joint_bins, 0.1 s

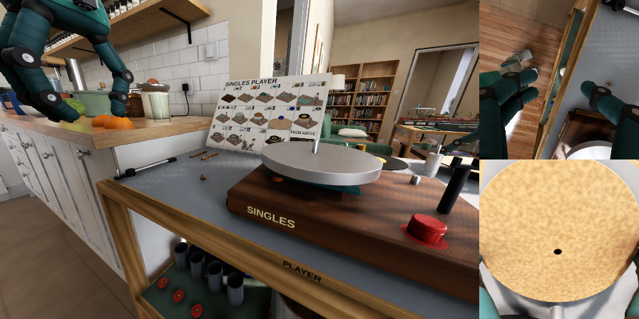R joints 83 80 -65 48 -82 83 -13, 545 -591 32, 0 2 -100, -100 -1 0, 126, tips 0 -92 134, 12 89 136, -12 89 137. L joints 107 77 -63 122 -75 95 55, 416 196 176, 0 0 -100, 96 -28 0, 50, tips 0 34 145, 12 -33 147, -12 -32 147. Torso joints 407. Base. Head 0 19. Camera 192 0 178, 95 0 -32, 0 -100 0

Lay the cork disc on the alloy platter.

132 132 129 132 127 133 131 254 128 128 128 128 128 128 128 128 128 128 128 128 128 128 128 128 102 128 128 128 128 128 128 128 128 128 128 128 128 128 128 128
